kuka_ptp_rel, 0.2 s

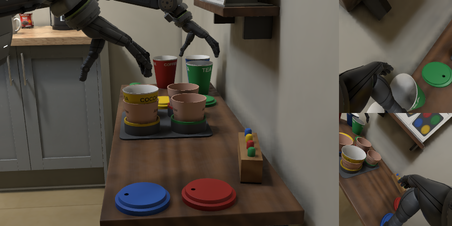R joints 129 88 -117 131 -100 65 -148, 429 -300 202, 0 0 -100, 97 26 0, 81, tips 13 -21 98, 18 99 98, 3 99 100, -10 99 97, -24 97 79. L joints 102 44 -114 68 99 -42 8, 678 290 135, 0 0 -100, -97 26 0, 81, tips 13 20 98, 18 -99 99, 3 -99 100, -11 -100 97, -24 -97 79. Torso joints 661. Base. Camera 472 -1075 370, 7 95 -30, 100 -8 -1

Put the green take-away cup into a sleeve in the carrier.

L: PTP_REL {A1 -1.80, A2 -0.22, A3 0.34, A4 -0.66, A5 -0.10, A6 1.56, A7 -0.29}
